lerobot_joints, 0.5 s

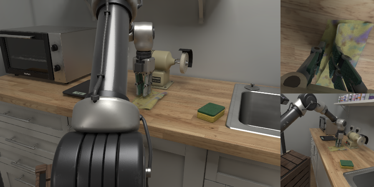R joints -69 42 77 0 61 31, 558 516 941, -1 0 -100, 62 -78 0, 20. Camera 214 -370 1289, 33 88 -36, 94 -35 0
{"j1.pos": -69.3, "j2.pos": 42.1, "j3.pos": 77.1, "j4.pos": 0.2, "j5.pos": 60.9, "j6.pos": 30.6, "grip.pos": 18}

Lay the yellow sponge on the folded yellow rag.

{"j1.pos": -69.8, "j2.pos": 41.3, "j3.pos": 73.0, "j4.pos": 0.3, "j5.pos": 65.9, "j6.pos": 31.1, "grip.pos": 23}
